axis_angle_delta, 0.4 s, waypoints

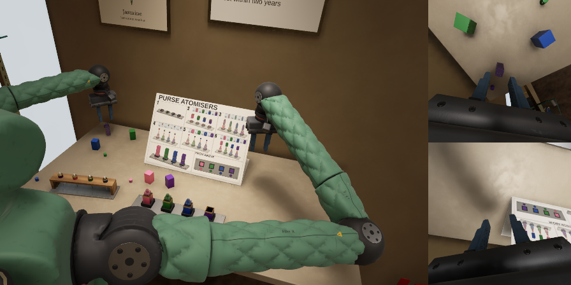R 529 -665 1032, 0 0 -100, 0 100 0, 40. L 947 -61 944, 0 0 -100, -38 93 0, 37. Base. Camera -342 -317 1638, 82 -17 -54, -16 -99 6

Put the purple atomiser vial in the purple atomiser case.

right position: 0.0 0.0 0.0
left position: 0.1 0.0 -3.6
base: 0.0 0.0 0.0
